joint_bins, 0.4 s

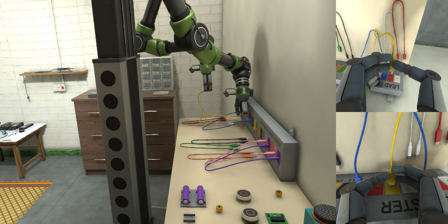R joints -52 26 46 -26 -97 -46, 405 134 857, -2 7 -100, -18 98 7, 7, tips 0 -14 127, 12 8 130, -12 12 130. L joints -15 -34 127 -32 -101 -72, 246 222 960, 7 -13 -99, -11 99 -13, 0, tips 0 9 125, 12 -7 129, -12 -9 130. Torso joints 801. Base. Camera 321 -1067 1225, -21 94 -27, 98 20 -5

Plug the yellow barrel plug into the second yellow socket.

130 131 122 128 131 128 0 128 128 128 128 128 128 128 127 128 128 128 128 128 128 128 0 128 128 128 128 128 128 128 128 128 128 128 128 128
